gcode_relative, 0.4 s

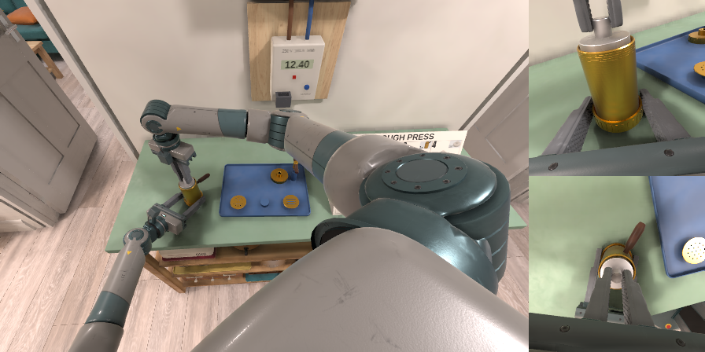R 650 -194 972, -1 0 -100, -92 -39 1, 16. L 650 -197 857, 33 -89 -31, -94 -34 0, 71. Base. Head -44 52. Camera 111 -54 1610, 44 -43 -79, -69 -72 0

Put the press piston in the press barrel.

T1 G91 G1 X-0.1 Y0.0 Z-37.2 A0.0 B0.0 C0.0 S0.3
T2 G91 G1 X0.0 Y0.0 Z0.0 A0.0 B0.0 C0.0 S60.6
